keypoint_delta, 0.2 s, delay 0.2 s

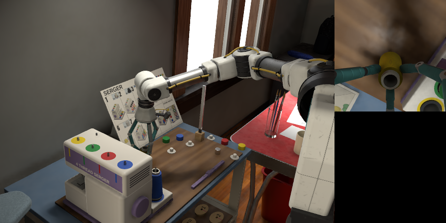R -54 791 1231, 0 100 0, -60 0 -80, 36, tips 0 -25 198, 21 13 199, -21 12 198. Base. Camera 1668, 2 44 90, 100 -4 0

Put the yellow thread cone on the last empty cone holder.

R500491500490499489508499513t500511497i485491495m515491495 B500500500
